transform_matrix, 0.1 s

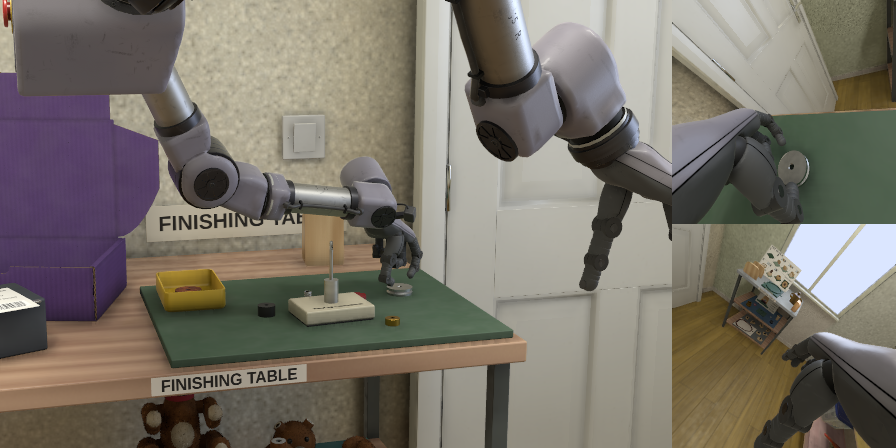R 487 -386 271, 0 0 -100, 100 0 0, 96, tips 15 -12 123, 26 105 124, 5 106 125, -16 106 122, -40 102 103. L 553 501 36, 1 1 -100, -71 -71 -1, 33, tips 15 -13 112, 24 -79 113, 5 -43 74, -11 -40 66, -27 -38 59. Base. Camera -78 -1260 524, 27 94 -20, 96 -28 0
right matrix: 0.000 1.000 0.000 0.487 1.000 0.000 0.000 -0.386 0.000 0.000 -1.000 0.271; gripper: 0.096; thumb: 0.015 -0.012 0.123; index: 0.026 0.105 0.124; middle: 0.005 0.106 0.125; ring: -0.016 0.106 0.122; little: -0.040 0.102 0.103
left matrix: 0.708 -0.706 0.010 0.553 -0.706 -0.708 0.009 0.501 0.001 -0.014 -1.000 0.036; gripper: 0.033; thumb: 0.015 -0.013 0.112; index: 0.024 -0.079 0.113; middle: 0.005 -0.043 0.074; ring: -0.011 -0.040 0.066; little: -0.027 -0.038 0.059
base: 0.000 0.000 0.000

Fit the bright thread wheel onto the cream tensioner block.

left matrix: 0.708 -0.706 0.011 0.553 -0.706 -0.708 0.009 0.502 0.001 -0.014 -1.000 0.025; ring: -0.012 -0.040 0.066
